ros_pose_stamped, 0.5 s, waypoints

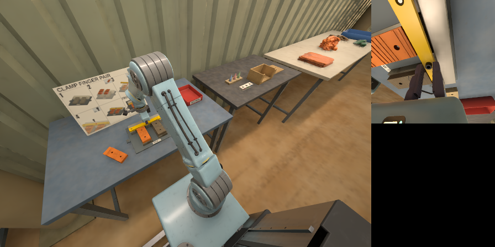R 583 65 64, -1 0 -100, 100 -7 -1, 19. Base. Camera 5 142 635, 55 -36 -76, -55 -84 0
pose: {position: {x: 0.5832, y: 0.0648, z: 0.0639}, orientation: {x: -0.732, y: -0.681, z: 0.003, w: 0.004}}
gripper: {position: 0.0185}
base: {forward: 0.0000, left: 0.0000, turn_left: 0.000}

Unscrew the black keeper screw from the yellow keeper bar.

pose: {position: {x: 0.5782, y: 0.0579, z: 0.0643}, orientation: {x: -0.983, y: -0.183, z: 0.001, w: 0.001}}
base: {forward: 0.0000, left: 0.0006, turn_left: 0.000}
